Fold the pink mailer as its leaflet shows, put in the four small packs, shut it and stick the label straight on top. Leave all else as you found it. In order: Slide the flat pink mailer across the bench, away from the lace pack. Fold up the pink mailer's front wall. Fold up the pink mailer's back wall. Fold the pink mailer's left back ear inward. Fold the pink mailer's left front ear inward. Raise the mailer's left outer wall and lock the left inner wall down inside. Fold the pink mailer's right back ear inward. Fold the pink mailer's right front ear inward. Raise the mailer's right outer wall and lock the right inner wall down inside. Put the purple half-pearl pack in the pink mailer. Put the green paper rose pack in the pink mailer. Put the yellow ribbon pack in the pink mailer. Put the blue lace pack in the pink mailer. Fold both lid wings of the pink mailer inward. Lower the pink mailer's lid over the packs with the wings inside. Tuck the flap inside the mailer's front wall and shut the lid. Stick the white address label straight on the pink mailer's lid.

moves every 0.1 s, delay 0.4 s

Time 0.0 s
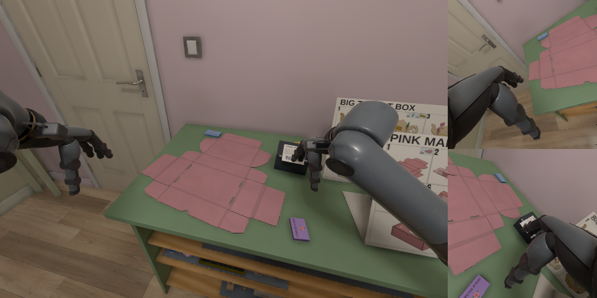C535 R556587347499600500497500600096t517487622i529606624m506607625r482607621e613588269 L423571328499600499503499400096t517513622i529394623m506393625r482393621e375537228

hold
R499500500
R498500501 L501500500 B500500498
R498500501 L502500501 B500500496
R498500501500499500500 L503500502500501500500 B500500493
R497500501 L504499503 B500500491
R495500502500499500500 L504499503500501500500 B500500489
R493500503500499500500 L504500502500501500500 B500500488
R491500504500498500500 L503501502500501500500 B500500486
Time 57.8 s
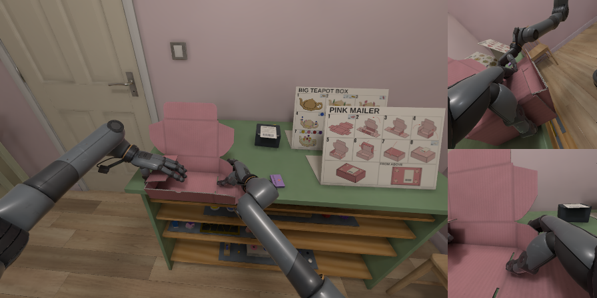C535 R499625385434565537522469592065t525510625i528593625m506590624r484585621e565625267 L444624370526596500404526502096t514506622i531373612m506372618r480374613e399578288

Li500502502
Li499505504
L500501502500499498500t503506500i497524515m500525507r502519508
L499496502502499492500t503507500i497525514
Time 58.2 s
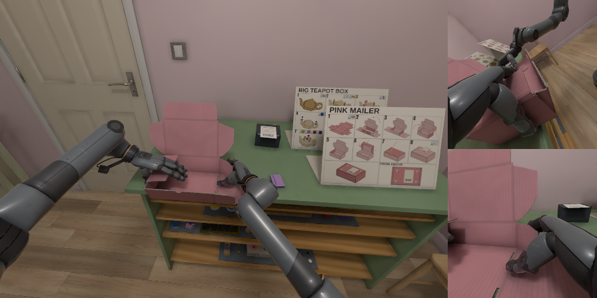C535 R499625385434565537522469593065t525510625i528593625m506590624r484585621e565625267 L444624370527596500404527502096t515505622i532367608m506369618r480374613e399578288

L498492501504498486500t503505500i497523511
L496493501505496484500t502500501i498521508r501507502
L495494501505495484500t502497501i498515505m500502500
L495494501504493484500t501496501r500502500
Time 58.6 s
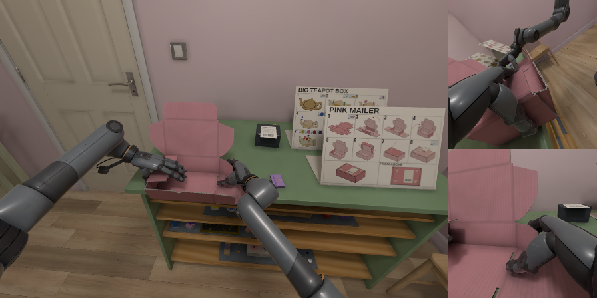C535 R499625385434565537522469593065t525510625i528593625m506590624r484585621e565625267 L444623370529596501404529502096t516509622i531380617m506383623r481384618e399579288

L495495502504492484500t501494502i499506502
L495496502504492484500t501492503i500503501
L495497501504494486500t501490503i500499500
L498499502502497492500t501488504i500499500
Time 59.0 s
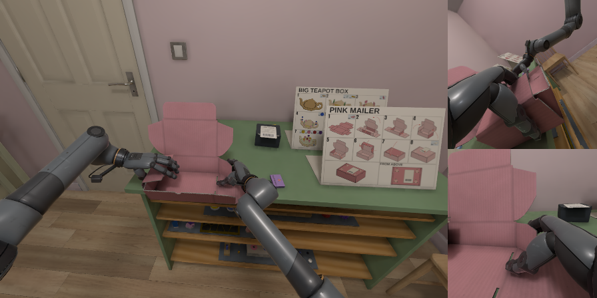C535 R499625385434565538522469592065t526510625i528592625m506590624r484585621e565625267 L443619370551586511414551499096t518515621i528401626m506395625r482395621e396583283

Lt500487504i500499500
Lt500486504i500498500
Lt500485504i500499499
Lt500485504i500499500
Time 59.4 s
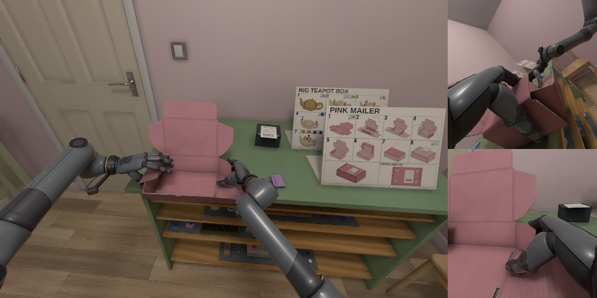C535 R499625385434565538522469592065t526510625i528592625m506590624r484585621e565625267 L441616370565573521427568494096t518516621i528402626m506395625r482395621e394589277

Lt500485504i500499500
Rt494492499 L503502502500500499500t500484504
R499515504500499498500t494491499i500500501m500501500r500502500 Li500499500
R498514506500497498500t493487499i500504500m500505500r499508500 Lt501485504
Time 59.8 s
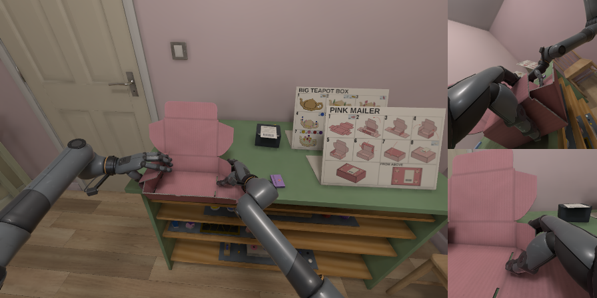C535 R499625385434565538522469592065t526510625i528592625m506590624r484585621e565625267 L441616371566572522427568494096t517514621i529398625m506395625r482395621e394589276

R498513507500496498500t493486500i501506500m500509500r499513500 L504501502t501489503
R498513506500496498500i501506499m500509500r499512500 Lt501493502i500502501m500501500r501506500
R497513506500496497500t492484499i500505500m500505500 Li500503501m500502500
R497513506500495497500t487482497i500503500 Lt500493502
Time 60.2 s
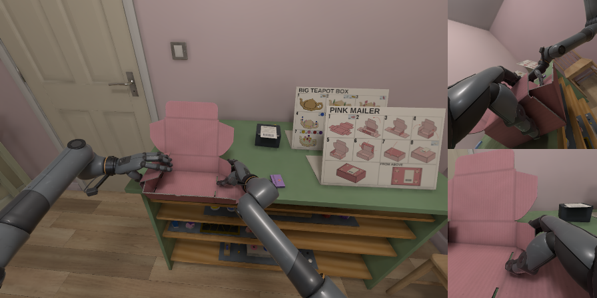C535 R499625386433565536520469593067t526509624i528593625m506591625r484587621e566624267 L440616371565572522427568494096t517512622i529395624m506395625r482395621e393589276

R496513505500493498500t485480495 Lt500493502i500501500
R495514503500491498500t483479493 Lt500494502
R494514502501490498500t485478493e518483515 Lt500495502i500499500m500499500
R494515502501489497500t484477492i500499500e519480517 Lt500496502
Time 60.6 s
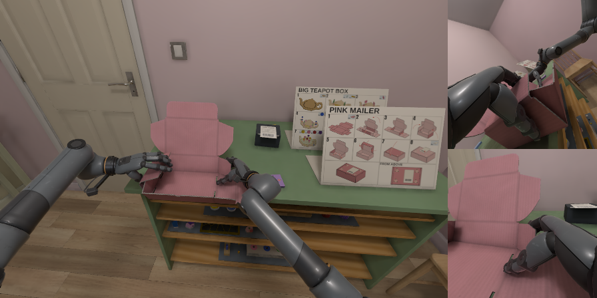C535 R498625387431565531513469594080t527505626i529602625m506600625r483600621e570621271 L441616370565572522427568494096t517514621i529397624m506396625r483400621e393590276

R497515502501491497500t483478491i500498500e512486512
Rt481479491e504496503 Lt500496501
Lm500499500
R500515499t480483492
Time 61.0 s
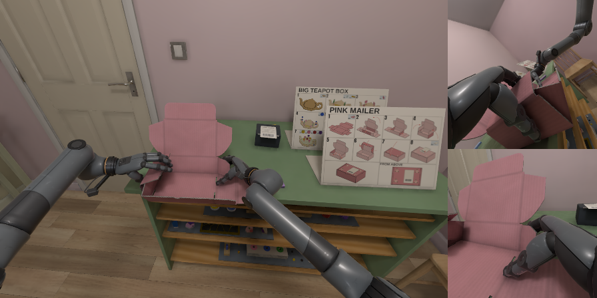C535 R497624388427564522503470595085t525500625i529602625m506600625r483600621e577615278 L441616370566572522427568494096t517516621i529397624m506397625r483401621e393590275

Rt479487493 Lt499496502r499494500
Rt478490494 Li500499500
Rt486503500i500499500m500496500r500497500 Lt499494502
R501516499t491508501m500495500r500496500
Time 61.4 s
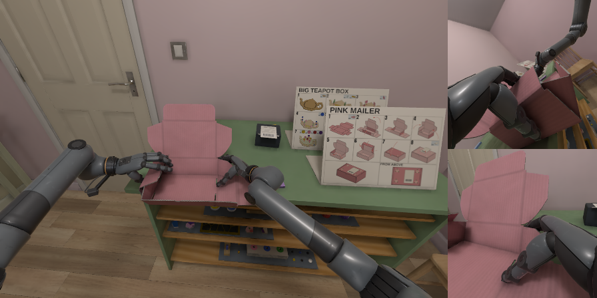C535 R496624388425564517496471596093t525491623i528600625m506600625r483600621e581610282 L441616370566572522428569494096t518514621i529396624m506396625r483401621e394590276

R501516499504499497500t493509501m500495500 Lt499493502
R501516500504499497500t493508501m500495500r500496500
R500515500t492505501i500496501m500499500r500495500 Lt499492502
R500515500t491517502i499489502m500497500
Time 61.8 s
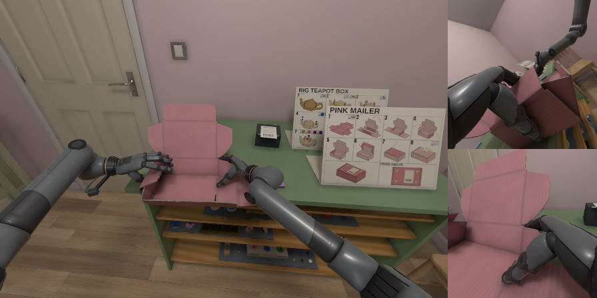C535 R495624388425565516496472596091t524492623i529601624m506598625r483598621e581610282 L441616370566572522427569494096t517515621i529396624m506395625r482395621e394590276

R500515500504500498500t492529500i499482502m500494500 Lt499491503
R499514500t493534499i499481502m500492500
R499513501503500498500t492527498 Lt501490503
Rt493517496i499485499m500491499r501494500
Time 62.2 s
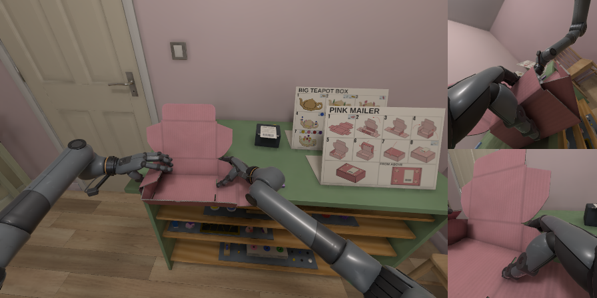C535 R496624386426565516494471595083t527498624i528600624m506594625r483593621e582610281 L441616370566572522427568494096t517514621i529396624m506395625r482395621e393590276

Rt495505497i499484498m500489499r501489500 Lt502490503
Rt496497499i499490498r501484500 Lt502490502
Rt497495501i499493499m500493500r502480500
Rt498494502i500497500
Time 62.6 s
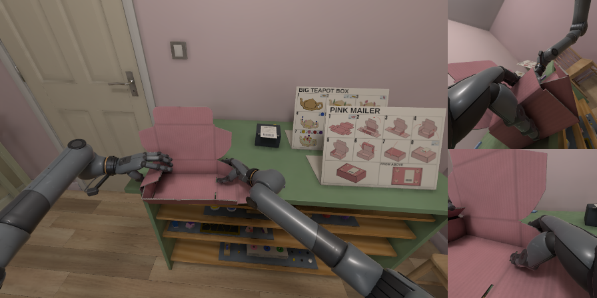C535 R496626385426566516493468595041t523529623i527587626m506586625r483592621e583611280 L441616370566572522427568494096t516513622i529396624m506395625r482395621e394590275

Rt498493502
Rt498493502i500499500r501487499 Lt502493502
Rt498492502 Lt501495501
Rt498493503i500496500m500508501r499513500
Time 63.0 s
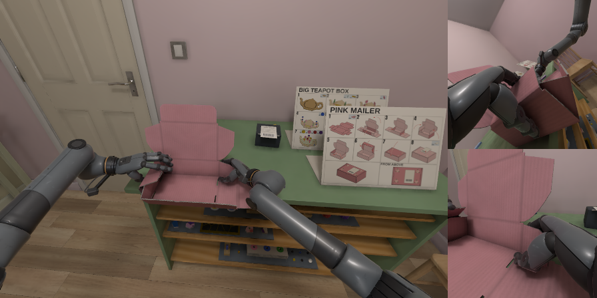C535 R496626386427566518493466594028t519530621i526576625m506574624r484584622e583611279 L441616370566572522427568494096t516511622i529395624m506395625r482395621e394590275

Rt498491503i499493500 Lt501495501
Rt497488503i499490499
Rt496483502i499487498r499514498 Lt502495501
Rt496480502 Li500501501
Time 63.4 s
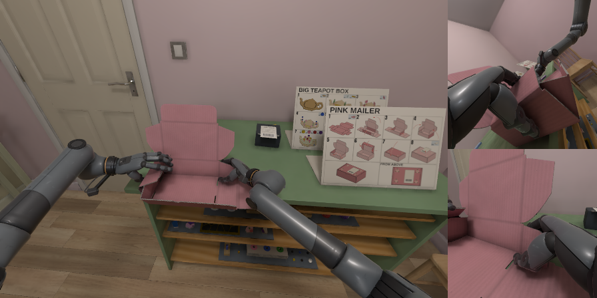C535 R496625386427565519493465594029t519529622i526576625m506573624r484580622e583611279 L441616370566572522427568494096t516511622i529395624m506395625r482395621e394590275

Rt495478500r499508499
Rt496481500i499493498r500504500 Li500502501
Rt496485499i500497498r500503500
hold
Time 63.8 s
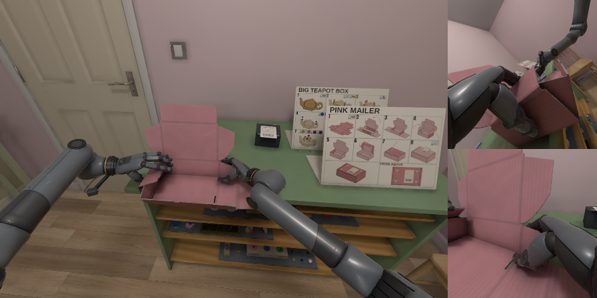C535 R496625386427566518493467594032t519528624i526573625m506581625r483599622e583611280 L441616370566572522427568494096t516511622i529395624m506395625r482395621e393590275

R498512500 Lr500501501
hold
Lr500502501
Li500502501r500502500
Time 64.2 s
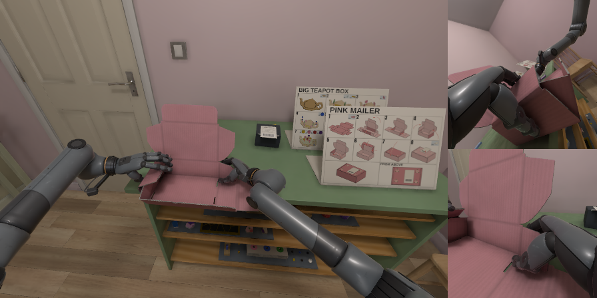C535 R496625386427566517493467594035t520524622i526570624m506581625r482605621e583611280 L441616370566572522427568494096t517511622i529395624m506395625r482394621e393589275

hold
Lt501495502i500497499m500496500r500496499
Lt502483502i501494497m500486496r499487495
Lt503477502m500486496r499487495
Lt503477502i501494497m500486495r499487494
Lt503473501i501494497m500488495r499487493
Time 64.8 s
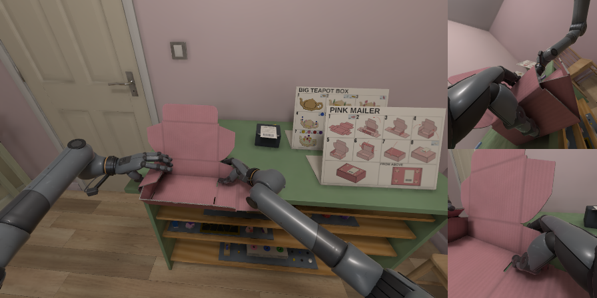C535 R496625386427566517493467594035t520524622i526571624m506581625r482605621e583611280 L441616370566572522427568494096t517511622i529395624m506395625r482395621e393589276

Lt503473501i501494497m500490496r499489494
Lt503474501i501494497m500493497r499492495
Lt502477500m500495498r499494496
Lt502480500i501495497m500496499
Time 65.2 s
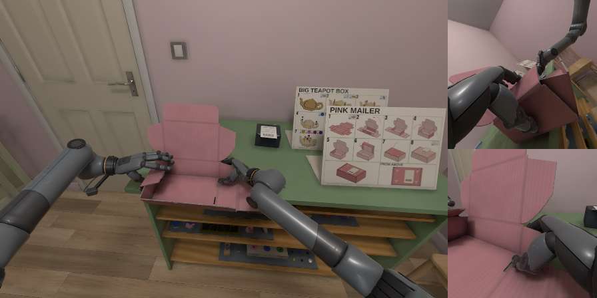C535 R497625386427566517493467594036t520524622i526571624m506581625r482605621e583611280 L440616370565572522427568494096t518505623i530389621m506380621r481381616e393589275

Lt501485501i501495497m500496499r500498499
Lt500491501i501495497m500496499
Lt499496500m500496498
Lt498503499i501495497m500496498
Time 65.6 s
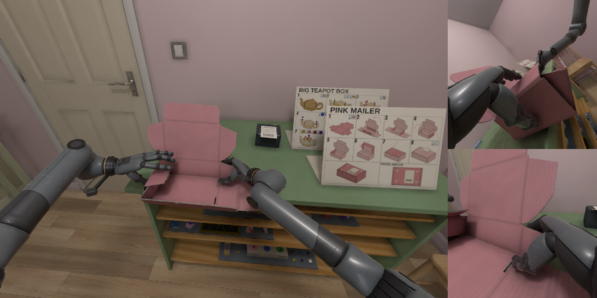C535 R497625386427566517493467594036t520523622i526570623m506581625r482605621e584610280 L440616370565573522427568493096t520496624i530383618m506369616r480369609e394589275

Lt498503499i501495496
L496500501500499499500i501495496
L485499501500498500500i501495496
L478497500499497500500e492493496
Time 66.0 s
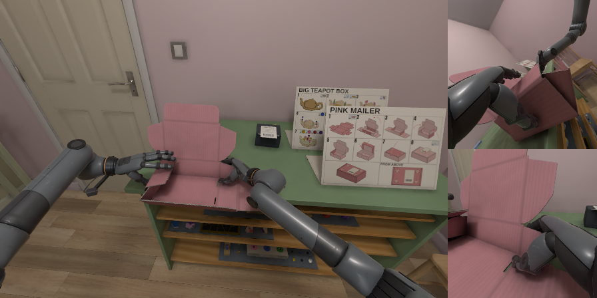C535 R497625386427566517493467594036t520523622i526570624m506581625r482605621e583610280 L440616370565572522427568494096t520499624i531378615m506364615r479367608e393590275

L475494499497496500500i501495496
L476493498495495500500i501495496
L476494498495495500500
L483497499497497500500i501495496
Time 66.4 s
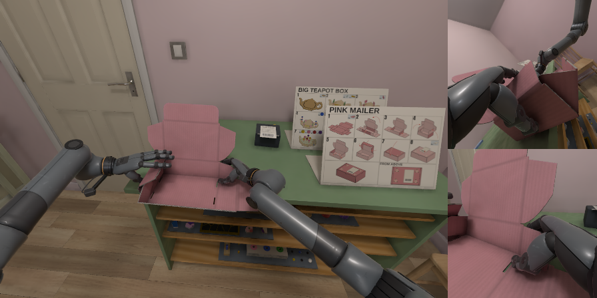C535 R496625385426566517493467594036t521523622i526570624m506581625r482605621e583611280 L438615370565572523427568493096t518504623i531375614m506361613r479367608e393589275

L493499501i501495496
Li501495496
hold
hold
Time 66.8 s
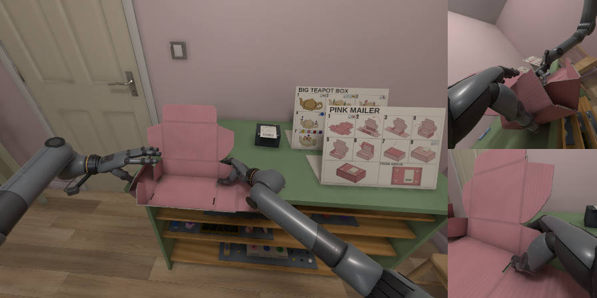C535 R496625385426565517493467594037t521522622i526570624m506581625r482605621e583611280 L427612369564573523428568484096t518504624i531372612m506361613r479367608e388586272

hold
L499502501
hold
hold
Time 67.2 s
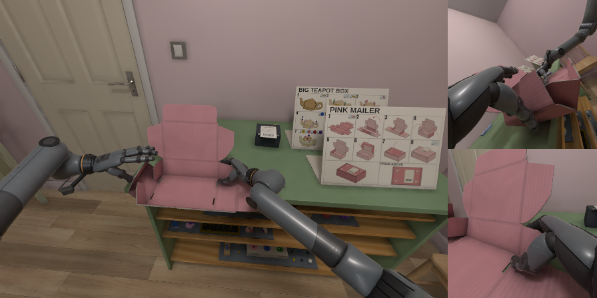C535 R496625385426565517493467594037t522522622i526570624m506581625r482605621e583611280 L425611369563574523428567483096t518502623i532367607m506361613r479367608e388585271

Rt500499500i500504500m500504500r500504499
Rt501500500i501512501m500514501r499506499
Rt499500500i501513501m500514501
Ri501513501m500514500
Ri501514500m500514499
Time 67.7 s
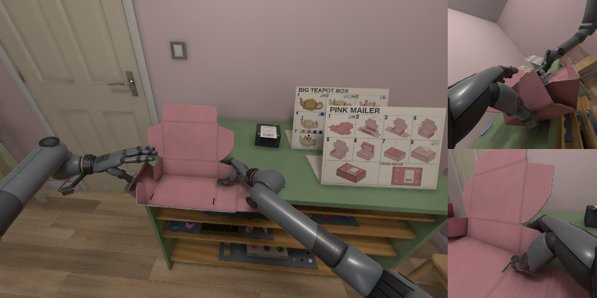C535 R496625385426565517493468594037t522522622i526570624m506581625r482605621e583611280 L425612369564574523428567483096t518502623i532367607m506361613r479367608e388585272

Ri501514499m500514498
Ri501514498m500511499
Ri501513497m500507499
Ri501513496
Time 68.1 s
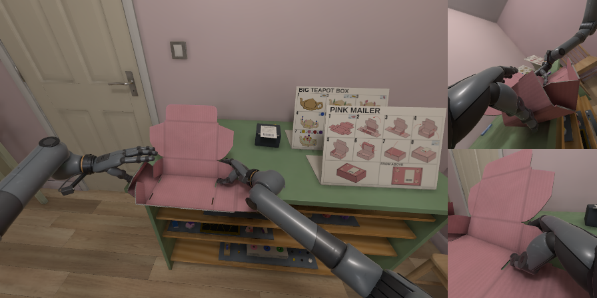C535 R496626385426566517493468594049t525524621i527585625m506596626r482611620e583611279 L425612369564574523428567483096t518502623i532367607m506361613r479367608e388585271

hold
hold
Ri499494503
R501505502i499495503 L499501500499498500500
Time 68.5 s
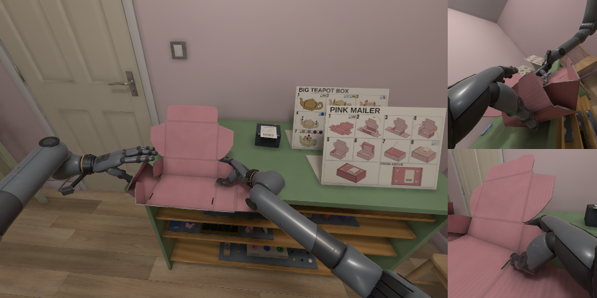C535 R496626385426566517493467594065t525525621i529603623m506611624r482612620e583611279 L425612369564574523428567483096t518502623i532367607m506361613r479367608e388585271

R501502501496501497500i499494503 L494500496497493501500
R502499500491502495500i499494503 L490499491494489501500
R502496499489503494500i500498501 L489498489493487500500
R501494499489503494500i500504499 L489498488493486500500e482488470
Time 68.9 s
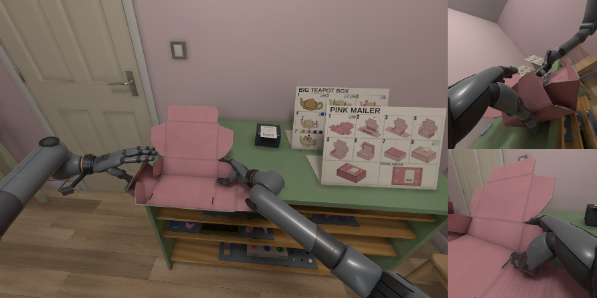C535 R496626385426566517493468594068t525526621i529610621m506612624r482612620e583611279 L425612369564574523428567483096t518502623i532367607m506361613r479367608e388585271

R501492500490503495500i501508497 L488499488492486500500
R501491500491502495500i501507497 L488499488492486500500
R500495499494501497500i501506497 L490499490495489500500
R500497500i501506497 L496500495498495500500
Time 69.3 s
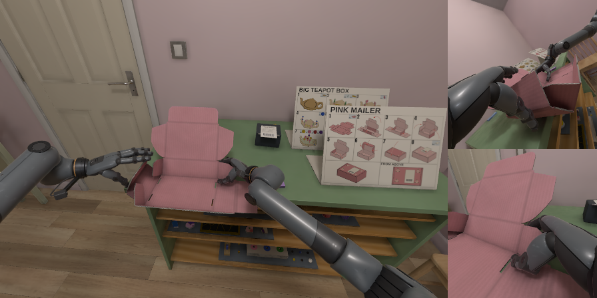C535 R496626384430571511494479598068t522523622i529604624m506612624r482612620e583609281 L422611366559576526431565467096t518502623i532367607m506361613r479367608e382584262

Ri501506497 L500500499499499500500
Ri501506497 L500500501
Ri501506497
hold
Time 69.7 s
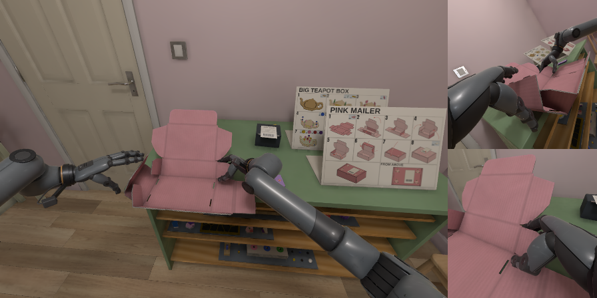C535 R496623384435576503496492600072t521522622i529610622m506612624r482612620e582606285 L416611361553580530440560447096t518502623i532367607m506361613r479367608e376578250

Ri501505497
Ri500497501
R500499499i499495503 L498499497499497500500
R500497498499501501500 L495498493497493500500
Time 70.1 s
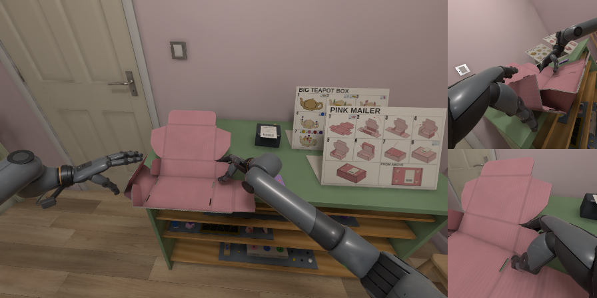C535 R496623383435576503496492600074t521522622i530614620m506612624r482612620e582606285 L416611361553580529440559446096t518502623i532367607m506361613r479367608e376577249

R500496498i500499500 L492497489495490500500
Ri500499500 L489498488493488501500e493483478
Ri500499501 L491500491494490501500e496489484
L496500496e498494491
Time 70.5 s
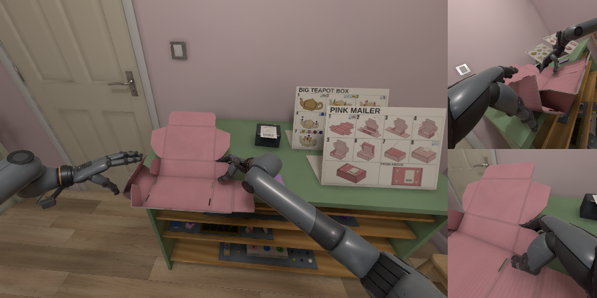C535 R496623383435576503496492600074t521522622i530613620m506612624r482612620e582606285 L415611360552580530441559444096t518502623i532367607m506361613r479367608e375577248

hold
hold
hold
hold
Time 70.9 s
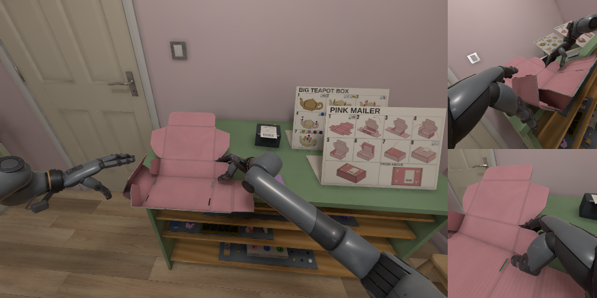C535 R496622383435576503497493600073t521522622i530612621m506612624r482612620e582606285 L412611356547583530450553432096t518502623i532367607m506361613r479367608e373570240

hold
L501499499
hold
hold
hold
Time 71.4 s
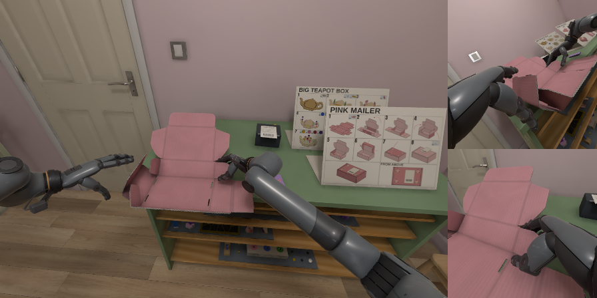C535 R496622383435576503497493600073t521522622i530611621m506612624r482612620e582606285 L411610356546583531451553431096t518502623i532367607m506361613r479367608e373569239

R512498498498501503500 L508488503495498506500t499503500i497531517m500537511r503532513
R523496497496502505500 L516476506490496511500i496538517m500543511r504538513
R528496496496503506500 L519471506489495514500t499502500i497530512m500535506
R528496496496503506500 L519474505490495514500i499513503m500513501r501508501
R526496496495502506500 L524478506491496513500r500503500
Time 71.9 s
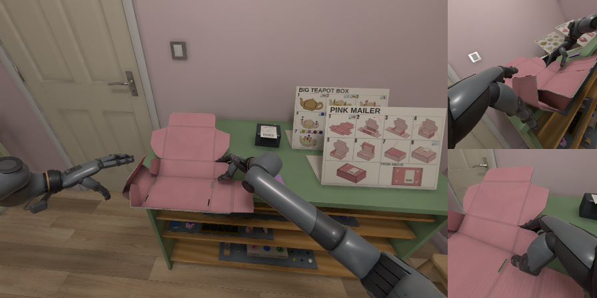C535 R496622383435576503497493600073t521522622i530611621m506612624r482612620e582606285 L411610355546583530451553431096t518502623i532367607m506361613r479367608e373569239

R523496497495502506500 L532484507491497512500t499499499
R514498498 L541489508492497512500t499499500i500503500m500501500
R506500499499501501500 L548493508493498512500t500494501i500505500m500503500
L548500507494499511500t500499500i500499500m500501500
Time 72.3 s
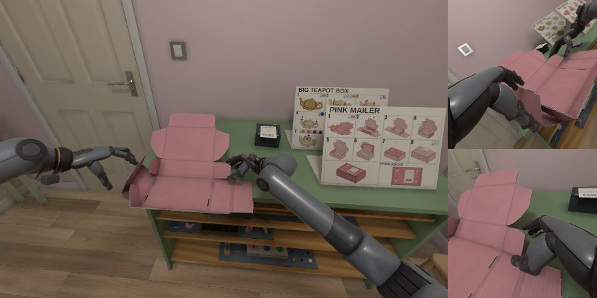C535 R507620382429570502501499600073t521522622i530611621m506612624r482612620e589606281 L418600358527594519447531421083t517503624i528403624m506404624r483403621e372552245

L545509506494500509500i500498500m500499500
L541519504494500506500
L535528502495500504500m500499500e517514527
L525536501496500503500
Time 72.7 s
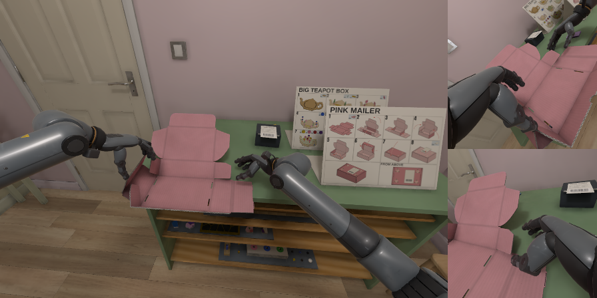C535 R514619381425566500503504600073t521522622i530611621m506612624r482612620e593605278 L435595361509599506447510416078t517502624i528408625m506406624r483405621e376556259

L515542501497500502500
L508546501498500501500
L504547501498500501500
L502538501
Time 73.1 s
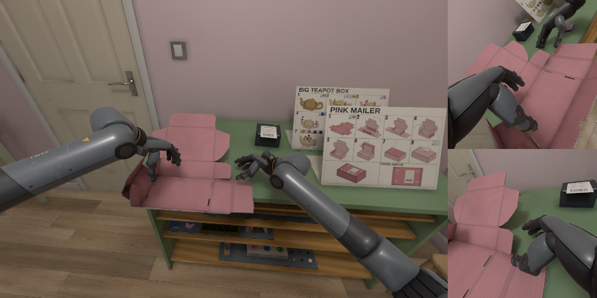C535 R514619381425566500504504600073t521522622i530611621m506612624r482612620e593605278 L453603362498600497446496416079t517501624i528406625m506405624r483405621e384563274

L500528500
L500513499
hold
hold
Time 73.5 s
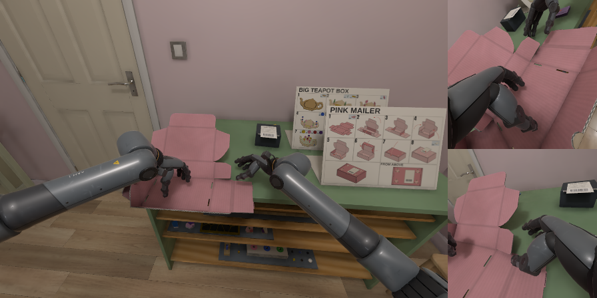C535 R514619381425566500503504600073t521522622i530611621m506612624r482612620e593605278 L457620363495600493447491416080t517501624i528406625m506405624r483405621e388572278

L499507499
hold
Lm500498502
R500501502
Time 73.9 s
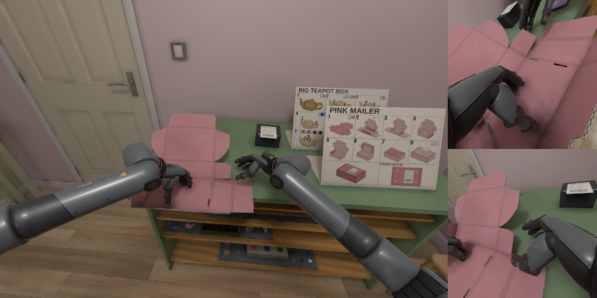C535 R514619381425566500503503600073t521522622i530611621m506612624r482612620e593605278 L458628364496600494447493416080t517501624i528405625m506405624r483405621e388575278

hold
hold
Lm500497501
hold
hold
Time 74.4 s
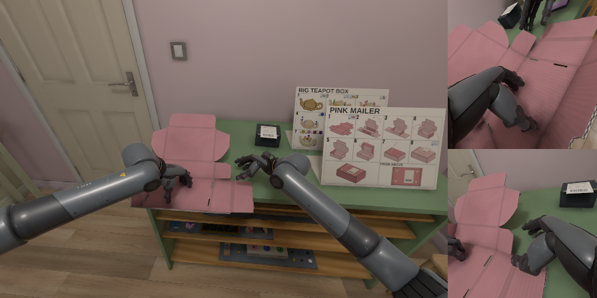C535 R514619381425566500503503600073t521522622i530611621m506612624r482612620e593605278 L458628364496600495447493416079t517501624i528405625m506406624r483405621e388575278

R511497512496502505500t496482502i498482504m500479501r502483502 L499508499498500503500m500496501
R521493523492504509500t496478502i499486503m500483500r501486501 L501508500500501506500
R518494529491506511500i499489502m500488500 L506508504499500505500
R509498530492506511500t498490500i500497500r500496499 L512508509m500496501
R504500531492506511500 L514508511497498501500
R502500532492507511500 L514508511497497501500
R502500532493507510500 L514508511m500496501
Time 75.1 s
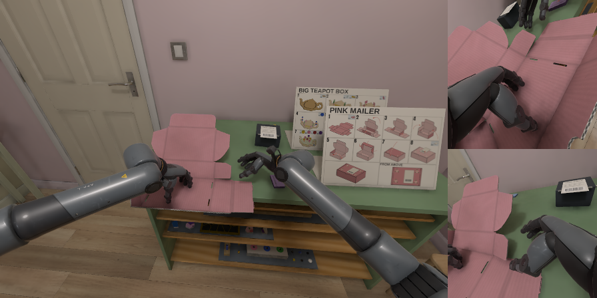C535 R518617386421561499506510599072t519509624i528598625m506597625r483599622e593603281 L458628364492600497447493416079t517501624i528405625m506406625r483405621e389575278

R501500530493507509500 L514509510498498501500m500495501e514501513
R500501519496504506500 L508515504499499500500
L501520499500500500500
R500501501500501500500 L497520496
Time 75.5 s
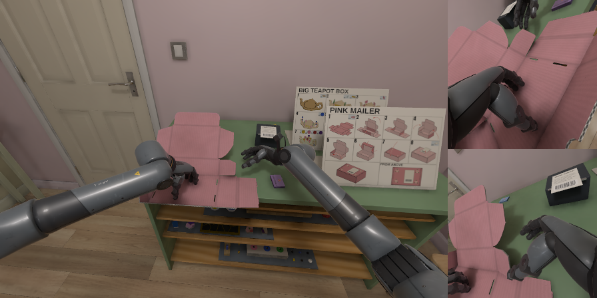C535 R520615399411546500512524596080t517498624i528595625m506595625r483595621e586600288 L464628368492600497449493414079t517501624i528405625m506406625r483405621e394577283

L497519497496500501500
Lm500497501
hold
hold
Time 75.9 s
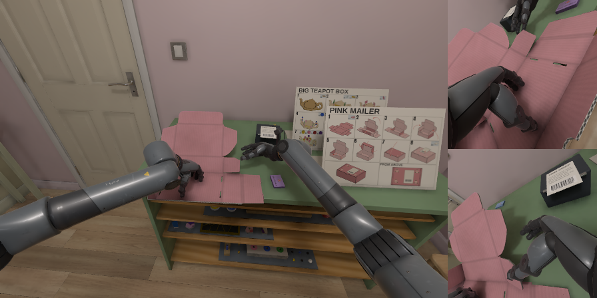C535 R520615407407537502515531594080t517498624i528595625m506595625r483595621e580598294 L468629372493600500450496413079t517501624i528405625m506405625r483405621e396578285

hold
R501503504 Li500502501m500497501
R501504505
Li500503501
Lm500498501
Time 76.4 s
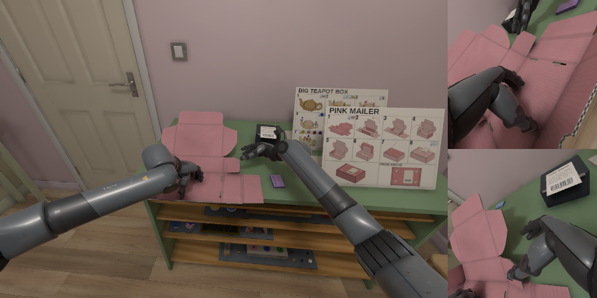C535 R520614407407537503515531594080t517498624i528595625m506595625r483595621e580598294 L468629372494600503450500413081t517502624i528404624m506404624r483405621e396579285

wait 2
R487504504500496503500 Li500503500
R474505504501492505500
R470506504501491506500
R471505504501491506500 Li500504500
